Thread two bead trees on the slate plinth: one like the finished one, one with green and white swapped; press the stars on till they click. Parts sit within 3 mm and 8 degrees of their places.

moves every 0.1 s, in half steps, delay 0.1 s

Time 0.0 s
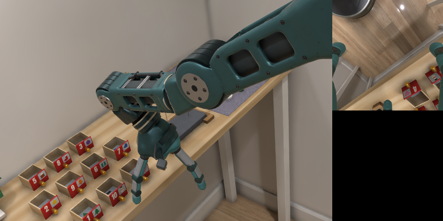C534 R472668431500600500408500538148t500416653i573542653m427542653e504586399

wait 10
R493498505501492503500t500506500i495497500m505497500
R486496508504484505500t500512500i490494500m510494500
R483492509505474503500i490494500m510494500
R484490507502468501500t500509500i491495500m509495500
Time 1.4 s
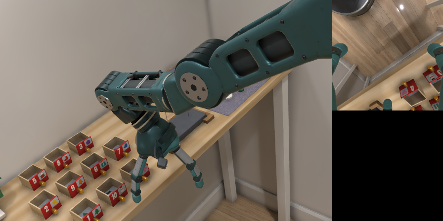C534 R470667432498600502405498531135t500424653i566538653m434538653e504587398

R484488507502462501500t500506500i491495500m509495500
R484488507503462502500t500505500i491495500m509495500
R486488504503462502500t500505500i491495500m509495500
R487488502503462502500t500507500i491495500m509495500
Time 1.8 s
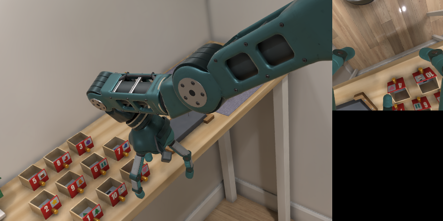C534 R467665434497600503400496505113t500433653i555532653m445532653e503588396

R492490498503462502500t500508500i490495500m510495500
R496492495503462502500t500508500i490494500m510494500
R501492489503462502500t500508500i490494500m510494500
R507492483504462500500t500508499i490494495m510494495
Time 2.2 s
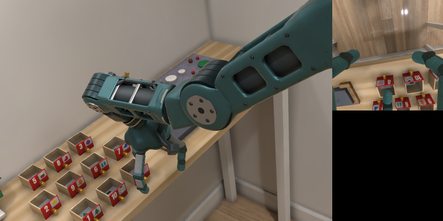C534 R466663433495600503402495481093t500440653i546526653m454526653e506593392

R514492476504462500500t500508499i490494490m510494490
R519492471503462499500t500508500i490494487m510494487
R523492464503462499500t500511496i491495488m509495488
R523490460501462498500t500512492i496498493m504498493
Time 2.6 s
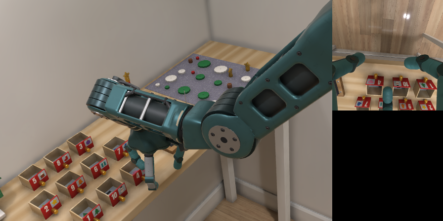C534 R468661429493600504411496455067t500450652i532519644m468519644e513603384

R523488456501462498500t500511489i497498496m503498496
R522486453501462498500t500512488
R522484450499462497500t500513495i492495495m508495495
R518482448500462496500t500498502i499499500m501499500
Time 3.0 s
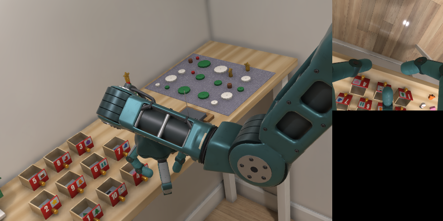C534 R473659420493600503426497433049t500465641i527516637m473516637e521611376

R516482447500462496500t500498499
R518482448500462496500t500499496
R518482448499462497500t500506496i493496497m507496497
R519484446499462497500t500514494i483490489m517490489
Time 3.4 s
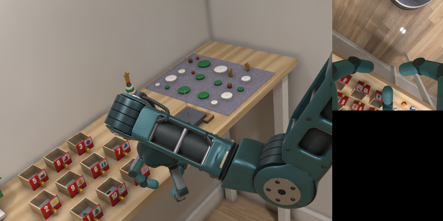C534 R476655409496600502447500415044t500467639i525515636m475515636e528616369

R523486444499462497500t500499500i500500499m500500499
R527486444499462497500t500497500i507504503m493504503
R530486443499462497500
R532484444499462497500
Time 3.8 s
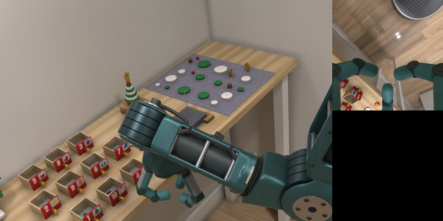C534 R482651396497600501475500403037t500471637i522513634m478513634e539620362

R530484443499460497500
R529484445499462497500
R529484445499462497500
R528482447499464497500
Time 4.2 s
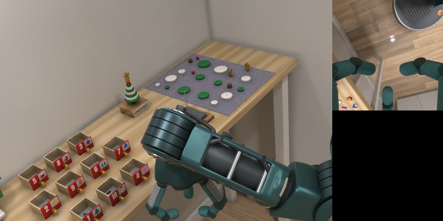C534 R488648385499600501503501400043t500470637i526515636m474515636e548622358

R523484456499470497500
R515488469498478499500
R509496484498488499500
hold
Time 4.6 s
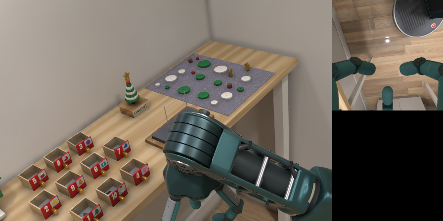C534 R492645376500600500523501403043t500470637i526515636m474515636e552622357

R500500500
hold
hold
B500500495
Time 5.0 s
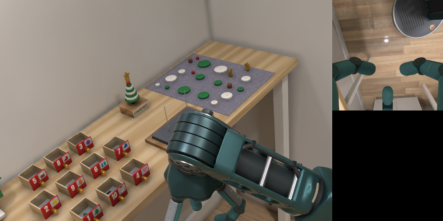C534 R492645376500600500523500403043t500470637i526515636m474515636e552622357

B500500487
B500500476
B500500466
B500500457
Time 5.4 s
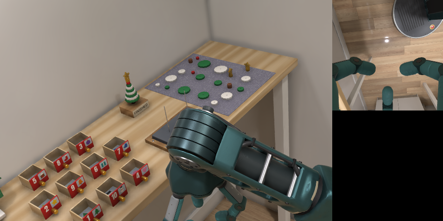C534 R493645380500600500519500402043t500470637i526515636m474515636e553622358

R501500503 B500500448
B500500441
B500500434
B500500428
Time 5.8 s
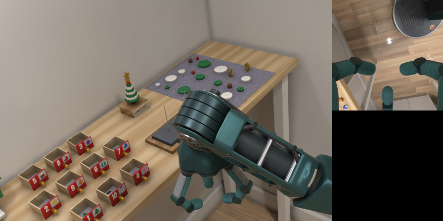C534 R499645393500600500504500400043t500470637i526515636m474515636e555622362

B500500422
B500500419
B500500416
B500500414
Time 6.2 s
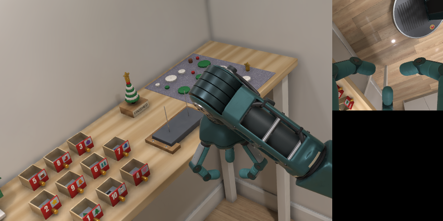C534 R511645409500600500481500402043t500470637i526515636m474515636e558622367

B500500414
B500500414
B500500416
B500500419
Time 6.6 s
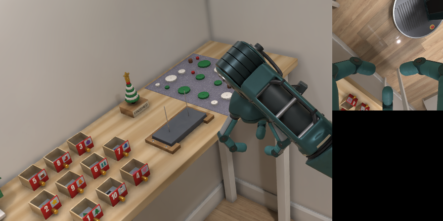C534 R525645422500600500461500408043t500470637i526515636m474515636e562622370

B500500424
B500500430
B500500436
B500500443
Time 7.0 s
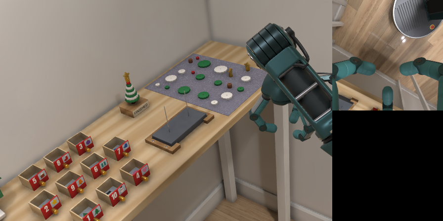C534 R543645432500600500441500419043t500470637i526515636m474515636e567622373

B500500451
B500500460
B500500470
R498500499 B500500480
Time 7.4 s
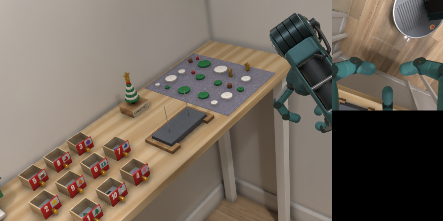C534 R556645436500600500429500429043t500470637i526515636m474515636e571622374

B500500489
B502500497
B509500500
B518500501
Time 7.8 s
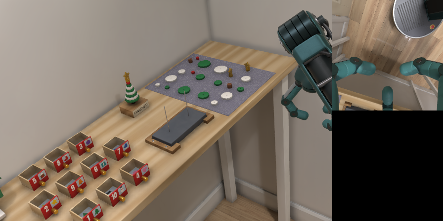C534 R558645437500600500427500431043t500470637i526515636m474515636e572622376

B528500500
B536500500
B545500500
B552500501
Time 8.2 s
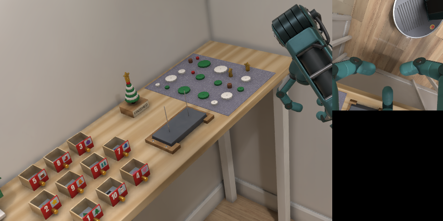C534 R557645446500600500427500431043t500470637i526515636m474515636e570622385

B558500500
B563500500
B568500500
B572500500
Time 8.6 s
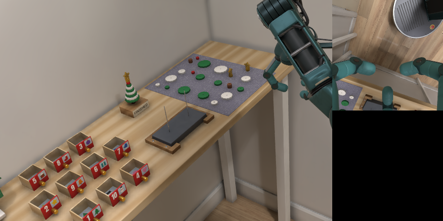C534 R554645469500600500428500431043t500470637i526515636m474515636e567622408

B574500500
B574500500
B574500500
B572500500
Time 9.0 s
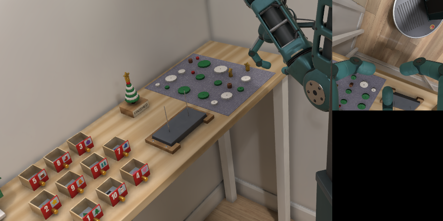C534 R549645503500600500428500431043t500470637i526515636m474515636e562622445

B569500500
B565500500
B560500500
B555500500
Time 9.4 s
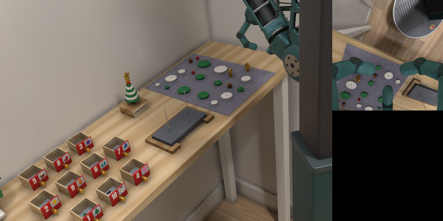C534 R546645528500600500428500431043t500470637i526515636m474515636e559622466

B548500500
B540500500
B531500500
R500498496 B522500500
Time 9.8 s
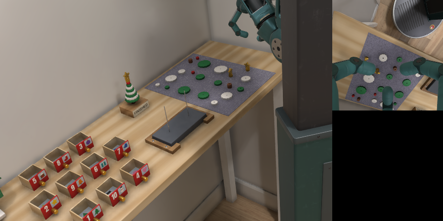C534 R543645549500600500428500431043t500470637i526515636m474515636e556622486

B513500500
hold
hold
hold
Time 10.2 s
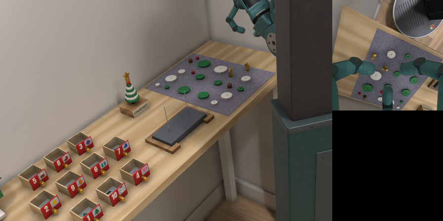C534 R542645555500600500428500431043t500470637i526515636m474515636e556622493

hold
hold
hold
R494508499500496500500t500506500i497498501m503498501
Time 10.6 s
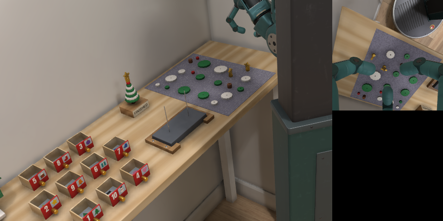C534 R542645554500600500428500431043t500470637i526515636m474515636e556622492

R488518493500490500500t500511500i492495501m508495501
R483526490500478500500t500511500i490494500m510494500
R478532490500470500500t500505497i492496496m508496496
R474534492500464500500t500498500i498499500m502499500
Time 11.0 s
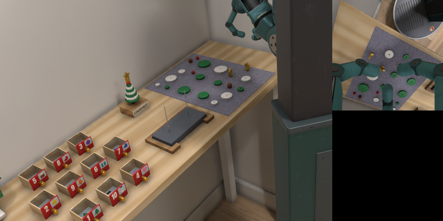C534 R540649553500600500435500424025t500480637i518511637m482511637e557622489

R474536492500462500500t500501500i498499500m502499500
R475536491502462501500
R476536489502464501500t500501499i498499499m502499499
R475534488499464502500t500509494i486492490m514492490
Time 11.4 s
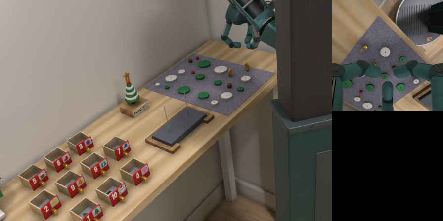C534 R534656552500600500458500409021t500481636i516509636m484509636e561622483

R474534490499464502500t500501500i500500501m500500501
R474536492500462500500t500505498i494496497m506496497
R474536492502462501500t500497504i507504505m493504505
R475536491502462501500
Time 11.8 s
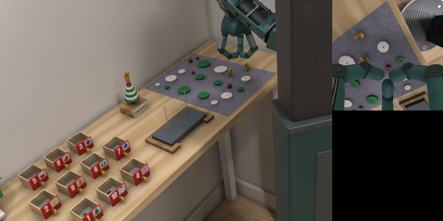C534 R529664550501600500483500401009t500485634i510506633m490506633e563622480

R476536489500464500500t500497502i505503503m495503503
R475534491500464500500
R475536491499464502500t500499500
R477536492499464502500
